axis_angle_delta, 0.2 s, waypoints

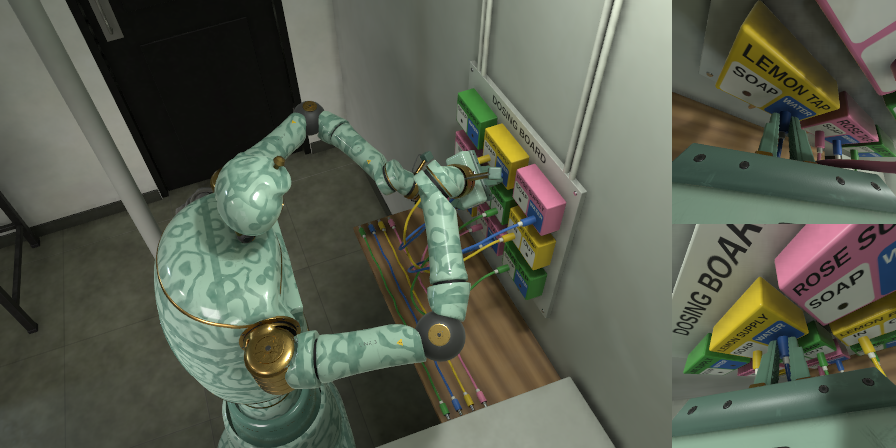R 635 -3 468, 79 34 -52, 3 -86 -51, 14. L 629 144 228, 80 -28 -53, 3 -87 50, 14. Camera 155 -826 1423, 9 65 -76, 96 -27 -11

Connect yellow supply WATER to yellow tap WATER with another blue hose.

right position: 0.0 0.0 0.0; rotation: -0.19 0.78 -0.60 0.1; gripper: 2.4
left position: 0.0 0.0 0.0; rotation: -0.24 0.95 0.18 0.8; gripper: 2.4
